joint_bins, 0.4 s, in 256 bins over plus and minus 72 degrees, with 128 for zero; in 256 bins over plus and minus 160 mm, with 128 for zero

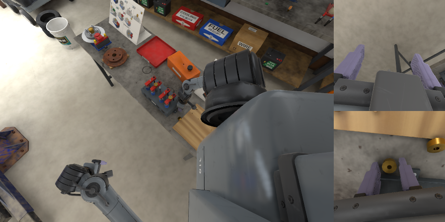R joints -37 38 0 75 -33 -27 66, 93 -497 22, 0 0 -100, 41 91 0, 38. L joints 18 -7 -37 86 21 -106 17, 463 -7 302, 0 0 -100, 0 -100 0, 94. Torso joints 772. Base. Head -85 68. Camera 165 -57 1020, 3 -37 -93, -100 -9 0

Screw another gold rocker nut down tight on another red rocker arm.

128 128 128 128 128 128 128 0 128 128 128 128 128 128 128 255 128 128 128 128 128 128
